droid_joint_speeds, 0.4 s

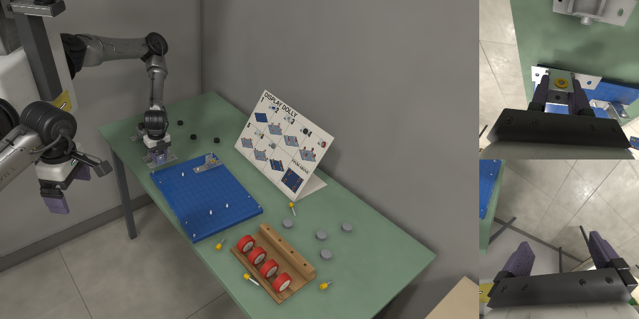R joints 97 77 -71 138 111 -106 65, 310 -323 473, 0 0 -100, 0 -100 0, 94. L joints 66 62 -115 128 49 -63 31, 297 280 88, 0 0 -100, 74 67 0, 34. Torso joints 482. Base. Camera 710 -853 1052, -5 77 -63, 99 12 6

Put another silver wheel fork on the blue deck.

[0.00, 0.00, 0.00, 0.00, 0.01, 0.00, 0.01, 0.00, 0.11, -0.49, 0.12, -0.28, 0.29, -0.11, -0.03, 1.00, -0.002, 0.000, 0.000, 0.000]
